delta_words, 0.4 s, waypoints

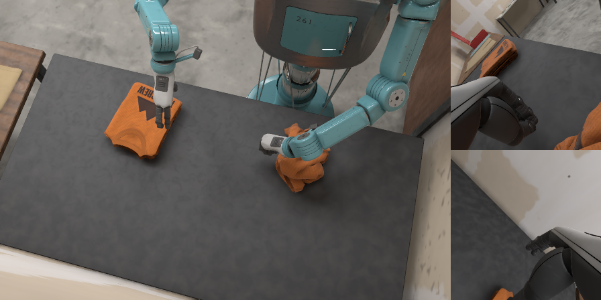R -184 1209 525, 0 100 0, -20 0 -98, 96, tips 15 -12 123, 21 106 124, 4 106 125. L 123 1460 473, 0 100 -1, 93 0 -37, 0, tips 14 -42 122, 21 -49 125, 4 -47 123. Base. Camera 1528, -2 95 31, 100 2 0

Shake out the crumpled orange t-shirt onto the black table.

R right 0 L right 7 up 6 away 10 ccw 2 open 39t500530503i503471503m498470504
